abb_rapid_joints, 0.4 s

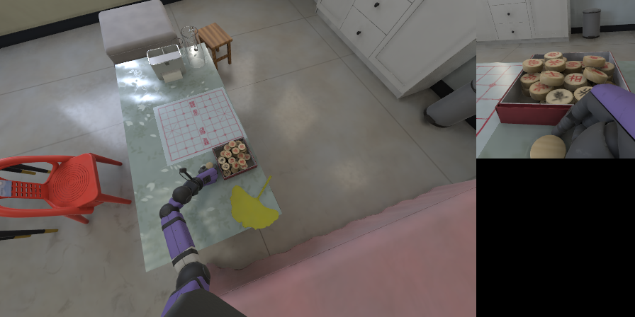R joints -62 5 76 63 -32 67, 413 287 13, 51 45 -73, 66 -75 -1, 22, tips 16 19 122, 15 75 123, 7 36 87, -8 31 78, -18 32 70. Torso joints 18. Base. Camera 249 27 815, 32 17 -93, 47 -88 0
MoveAbsJ [-61.8,5.4,75.8,63.1,-32.5,66.9], vmax, fine, tool0;
g_MoveTo 22.1;
Set_thumb [16.1,18.5,121.8];
Set_index [15.2,75.0,122.9];
Set_middle [6.6,36.2,86.9];
Set_ring [-8.4,31.3,78.2];
Set_little [-18.1,32.0,70.0];
Set_torso [17.9];
Set_base [0.0,0.0,0.0];

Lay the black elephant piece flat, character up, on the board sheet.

MoveAbsJ [-61.8,5.5,75.6,63.2,-32.3,67.0], vmax, fine, tool0;
g_MoveTo 2.9;
Set_thumb [16.2,30.4,119.1];
Set_index [16.2,60.4,121.0];
Set_middle [6.6,34.2,83.0];
Set_ring [-8.4,30.3,74.2];
Set_little [-17.1,31.0,66.0];
Set_base [0.1,-0.1,0.0];
